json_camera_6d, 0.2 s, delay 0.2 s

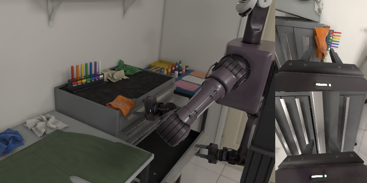R 368 362 1543, -83 -7 55, 10 95 29, 50. L -13 77 1272, -82 -5 56, -12 -95 -27, 60. Base. Camera 1545, 7 -92 -39
{"right": {"position": [0.368, 0.362, 1.543], "rotation": [0.545, -0.296, 0.785, 0.105, 0.952, 0.286], "gripper": 0.050}, "left": {"position": [-0.013, 0.077, 1.272], "rotation": [-0.551, 0.292, -0.781, -0.124, -0.955, -0.270], "gripper": 0.060}, "base": [0.000, 0.000, 0.000]}

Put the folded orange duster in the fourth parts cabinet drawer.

{"right": {"position": [0.371, 0.362, 1.541], "rotation": [0.545, -0.296, 0.784, 0.105, 0.952, 0.287], "gripper": 0.050}, "left": {"position": [-0.017, 0.075, 1.274], "rotation": [-0.544, 0.294, -0.786, -0.124, -0.954, -0.272], "gripper": 0.060}, "base": [0.000, 0.000, 0.000]}
